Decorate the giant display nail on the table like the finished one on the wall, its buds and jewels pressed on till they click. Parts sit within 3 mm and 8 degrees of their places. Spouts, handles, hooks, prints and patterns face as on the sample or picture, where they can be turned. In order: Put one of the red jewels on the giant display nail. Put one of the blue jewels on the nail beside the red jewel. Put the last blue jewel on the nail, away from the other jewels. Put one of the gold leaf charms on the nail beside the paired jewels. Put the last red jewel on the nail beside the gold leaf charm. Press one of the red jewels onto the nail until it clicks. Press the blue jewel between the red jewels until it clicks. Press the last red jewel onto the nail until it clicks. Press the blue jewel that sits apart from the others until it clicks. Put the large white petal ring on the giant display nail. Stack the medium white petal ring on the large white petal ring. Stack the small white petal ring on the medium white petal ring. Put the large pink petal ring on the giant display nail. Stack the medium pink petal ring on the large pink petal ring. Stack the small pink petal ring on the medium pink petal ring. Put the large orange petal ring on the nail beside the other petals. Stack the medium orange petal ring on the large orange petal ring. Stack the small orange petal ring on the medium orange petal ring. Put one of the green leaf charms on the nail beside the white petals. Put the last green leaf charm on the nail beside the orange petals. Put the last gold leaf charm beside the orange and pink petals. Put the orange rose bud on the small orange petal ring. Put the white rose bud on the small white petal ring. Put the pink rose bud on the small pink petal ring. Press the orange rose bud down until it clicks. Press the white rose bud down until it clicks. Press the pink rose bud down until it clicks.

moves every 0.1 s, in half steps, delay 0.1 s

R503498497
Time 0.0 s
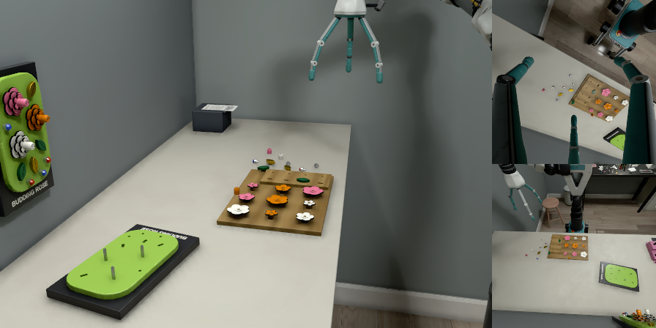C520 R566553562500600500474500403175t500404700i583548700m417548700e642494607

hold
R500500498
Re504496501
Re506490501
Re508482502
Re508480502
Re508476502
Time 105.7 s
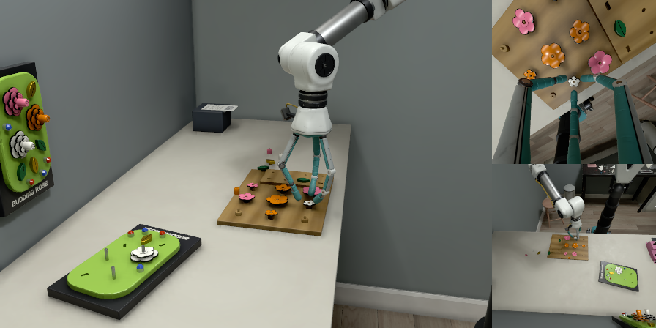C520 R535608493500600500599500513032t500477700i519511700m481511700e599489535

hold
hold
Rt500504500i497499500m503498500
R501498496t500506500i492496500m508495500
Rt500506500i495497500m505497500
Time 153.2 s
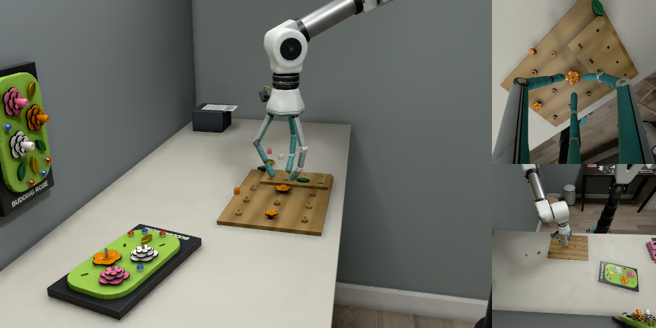C520 R523602514500600500600500509044t500472699i524514699m475514700e599488536

R500538498
R502534498
R500528498
R501518496
hold
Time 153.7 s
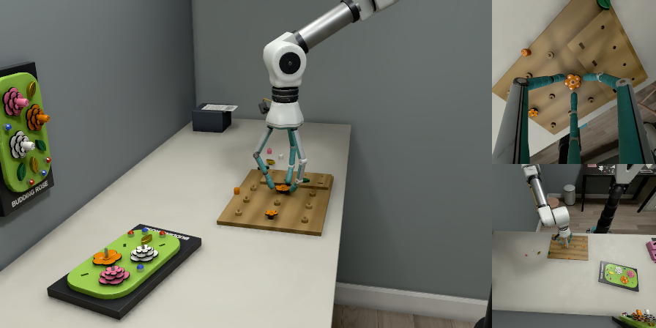C520 R523610514501600500600499509044t500472699i524514699m475514700e596490535

hold
Rt500502500i498499500m502498500
R502496498t500508500i493496500m507496500
Rt500501500i498499500m502499500
Rt500504499i494497499m506497499
Ri497498499m503498499
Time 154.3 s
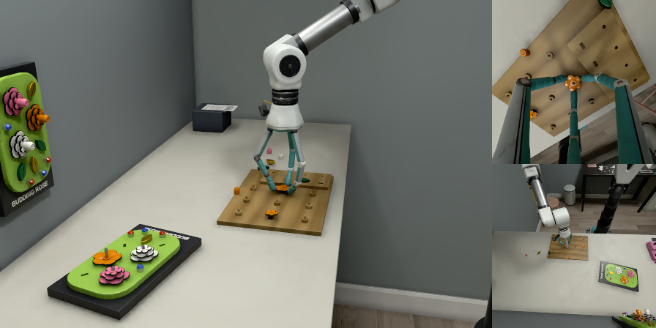C520 R523610514501600500600499509036t500475699i521512699m479512700e596490535

Rt500506499i495497498m506497498
Ri496497499m505497499
hold
Ri496497499
hold
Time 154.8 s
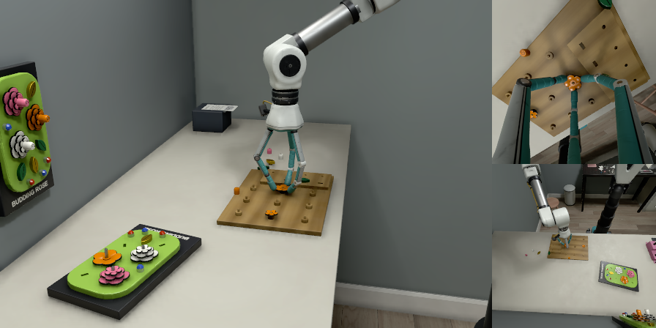C520 R523610514500600500600500509032t500477699i519511699m481512699e596490535

hold
R499480496
R494462491500502502500
R472444467500506502500
R447440442500512500500
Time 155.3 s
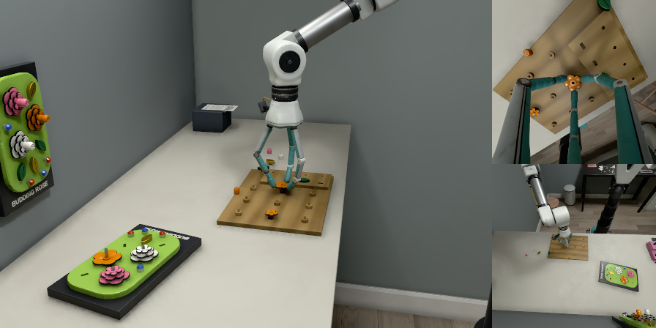C520 R522606514500600500600500508032t500477699i519511699m481511699e596489535

R422450416500514498500e416486482
R404462404502518498500e393486473
R399476397502518500500
R400484395500520500500
R400488395500520500500
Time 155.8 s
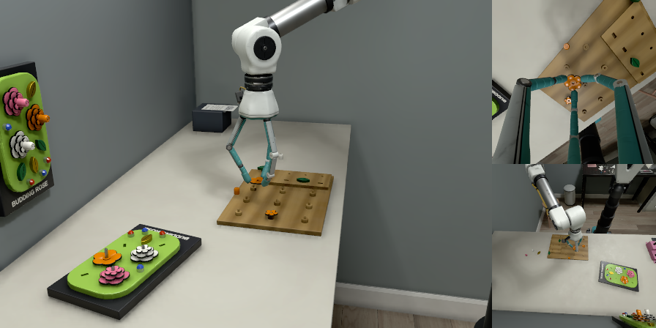C520 R506599498500600500600500498032t500477699i519511699m481511699e580487531

R398490394500520502500
R398492392500520502500
R398492392500520502500e389508427
R398492392500520502500
R396490394502520502500
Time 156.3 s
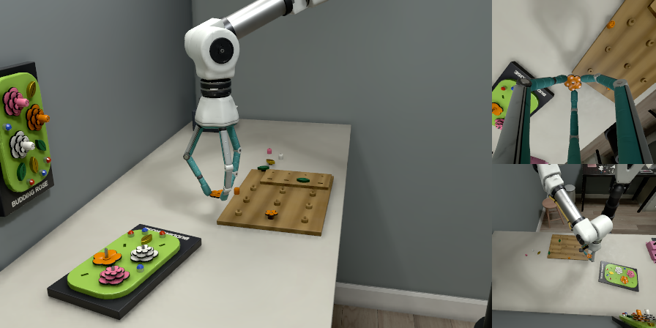C520 R482598475500600500598500482032t500477699i519511699m481511699e552489516

R398490394500520502500
R400492395500518502500m503496498
R398490394500518502500
R400492395500518500500
R398494392500520502500
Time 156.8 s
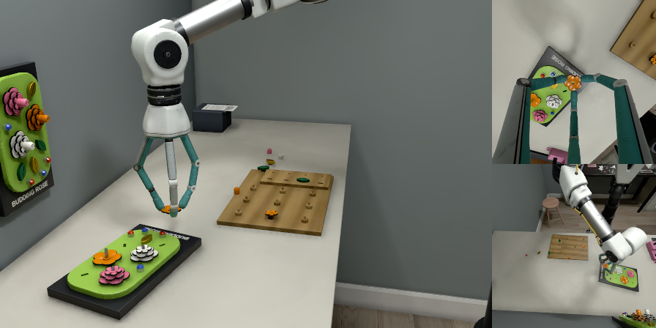C520 R461596454501600500595499469032t500477699i519511699m481511699e533492496

R400498395502520502500
R408504403502518502500
R420510415502516502500
R442516438500512502500
R464520459500508502500
